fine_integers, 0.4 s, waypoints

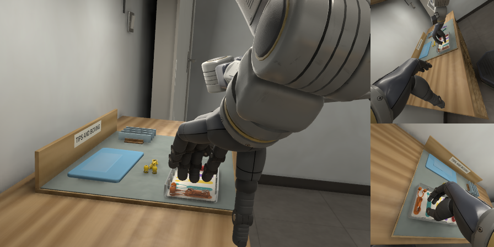R 387 57 58, -1 1 -100, 97 -24 -1, 16, tips 15 31 124, 24 62 125, 6 62 125, -10 40 66, -21 39 59. L 349 393 145, 8 -18 -98, -40 89 -20, 96, tips 15 12 123, 21 -106 124, 4 -106 125, -13 -107 122, -28 -104 102. Base. Camera 358 780 313, 10 -97 -21, -99 -11 8
38662,5740,5817,-24619,-19349,38,1595,1453,3127,12421,2394,6216,12546,594,6228,12514,-968,3994,6593,-2099,3890,5948,34935,39345,14526,-6457,30156,-3070,9600,1506,1201,12308,2110,-10568,12423,401,-10622,12529,-1253,-10689,12155,-2814,-10438,10222,0,0,0

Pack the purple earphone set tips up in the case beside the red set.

39541,-5437,6133,-20373,-23786,-49,2497,1454,2627,12421,2394,6716,12546,594,6728,12514,-972,3987,6554,-2162,3864,5957,34930,39304,14533,-6458,30156,-3065,9600,1506,1198,12309,2110,-10566,12423,401,-10620,12530,-1254,-10690,12154,-2814,-10437,10222,0,-1,4
